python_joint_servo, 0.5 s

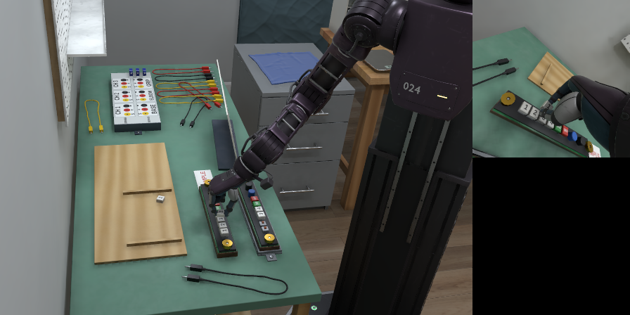R joints -26 26 6 114 -7 -70 64, 303 -359 80, 0 0 -100, 62 -79 0, 4, tips 17 28 104, 13 51 106, 6 37 53, -9 36 47, -18 36 43. Torso joints 790. Base. Camera 1178 162 896, -73 -41 -54, -53 85 7
arm.servo_j([-0.460, 0.461, 0.103, 1.998, -0.118, -1.215, 1.119])
arm.gripper.move(0.004)
arm.move_thumb(0.017, 0.028, 0.104)
arm.move_index(0.013, 0.051, 0.106)
arm.move_middle(0.006, 0.037, 0.053)
arm.move_ring(-0.009, 0.036, 0.047)
arm.move_little(-0.018, 0.036, 0.043)
torso.move(0.790)
base.move(0.000, 0.000, 0.000)

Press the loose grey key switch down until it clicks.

arm.servo_j([-0.183, 0.598, 0.148, 1.519, 0.070, -1.030, 1.030])
arm.gripper.move(0.000)
arm.move_thumb(0.016, 0.059, 0.088)
arm.move_index(0.019, 0.021, 0.089)
arm.move_little(-0.018, 0.035, 0.043)
